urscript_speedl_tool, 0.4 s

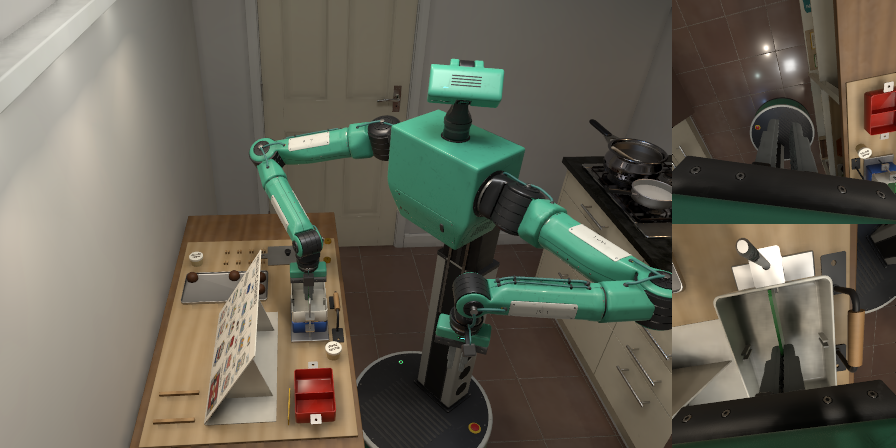R -62 1196 1307, 0 100 0, 100 0 8, 2. L 291 966 838, 0 100 1, -95 0 31, 14. Base. Camera 1308, 1 57 82, 100 -2 0

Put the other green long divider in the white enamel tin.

speedl(in_tool([0.001, 0.001, 0.029, 0.00, 0.00, 0.00]), a=5) # right
rq_move(255) # right
speedl(in_tool([0.000, 0.000, 0.000, 0.00, 0.00, 0.00]), a=5) # left
rq_move(222) # left
set_base([0.000, 0.000, 0.000])
